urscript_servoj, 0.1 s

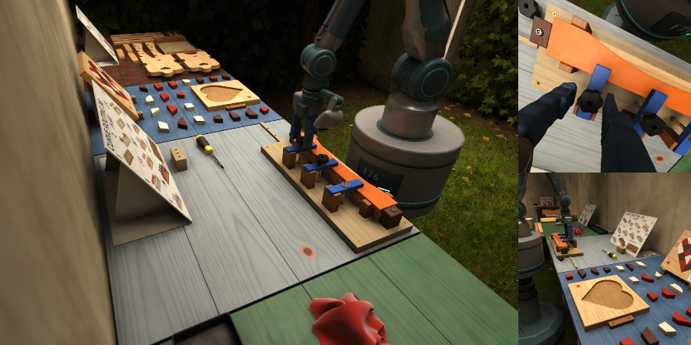R joints 34 15 141 -1 24 -18, 307 -190 107, 0 -1 -100, 26 96 -1, 45. Torso joints 173. Base. Camera 1054 260 597, -62 -53 -58, -66 75 3
servoj([0.5994, 0.2605, 2.4571, -0.0094, 0.4166, -0.3228])
rq_move(127)
set_torso([0.173])
set_base([0.000, 0.000, 0.0000])

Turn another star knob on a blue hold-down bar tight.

servoj([0.6203, 0.2513, 2.4739, -0.0053, 0.4174, -0.8710])
set_base([0.000, 0.000, 0.0001])
